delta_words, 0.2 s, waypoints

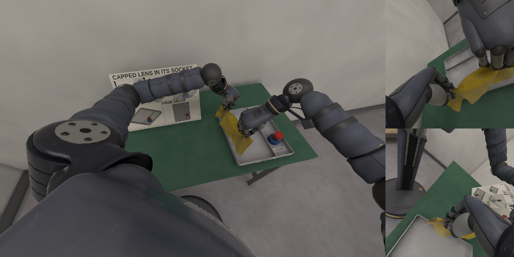R 218 466 283, 1 100 0, -98 1 -20, 0, tips 17 36 123, 22 48 125, 4 43 123, -12 47 121, -27 49 109. L 162 467 429, -1 100 0, -92 0 -39, 0, tips 15 -37 125, 22 -52 126, 4 -52 126, -13 -48 122, -27 -49 109. Base. Head 36 56. Camera 637, 0 83 56, 100 0 0

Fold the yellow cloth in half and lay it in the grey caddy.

R left 29 up 11 near 1 tipaway 0t503530485i496480490m502494496r500500500l500500500 L left 14 up 12 away 10 tipnear 1 cw 8t505462480i497522489m501511494r500500500l500499500 B501500500
